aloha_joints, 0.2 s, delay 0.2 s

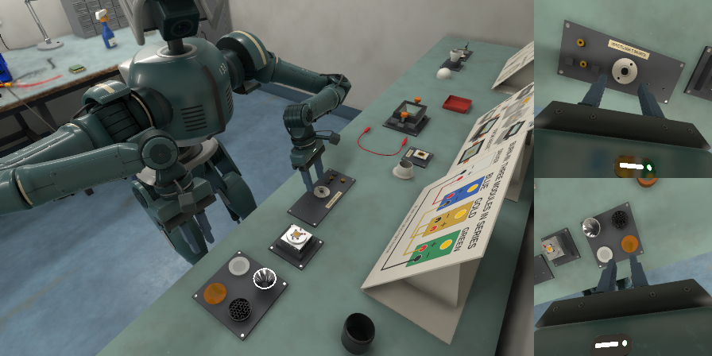R joints 123 75 -112 141 -95 84 73, 353 -271 158, 33 -4 -94, -13 -99 -1, 24. L joints 63 41 -74 130 -126 101 86, 383 130 49, 32 2 -95, 7 -100 0, 55. Torso joints 325. Base. Camera 714 -489 671, -48 58 -66, 79 62 -3
[1.098, 0.712, -1.284, 2.276, -2.193, 1.755, 1.493, 0.50, 2.151, 1.316, -1.950, 2.459, -1.665, 1.466, 1.266, 0.22, 0.325, 0.000, 0.000, 0.000]

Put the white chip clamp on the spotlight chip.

[1.097, 0.701, -1.286, 2.190, -2.208, 1.714, 1.439, 0.50, 2.151, 1.315, -1.950, 2.459, -1.665, 1.466, 1.265, 0.22, 0.325, 0.000, 0.000, 0.000]
